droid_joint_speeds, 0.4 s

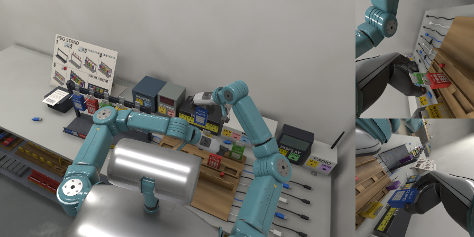R joints 105 15 -55 76 85 -79 -36, 606 -2 256, 40 4 -92, 3 100 6, 48, tips 15 16 124, 21 78 125, 4 78 125. L joints 104 19 -78 111 64 -57 -5, 501 -89 158, 56 -12 -82, 6 99 -10, 56, tips 15 -11 125, 22 -82 126, 4 -83 125. Torso joints 201. Base. Camera -157 -142 948, 68 22 -70, 35 -94 5

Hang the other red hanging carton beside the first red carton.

[0.25, 0.37, 0.20, 0.20, 0.34, -0.36, 0.06, 0.66, 0.000, 0.000, 0.000, 0.000, 0.000, 0.000, 0.000, 0.000, 0.000, -0.15, -0.07, -0.12, -0.05, -0.23, 0.09, 0.06, 0.41, 0.000, 0.000, 0.000, 0.000, 0.000, 0.000, 0.000, 0.000, 0.000, -0.002, 0.000, 0.000, 0.000]
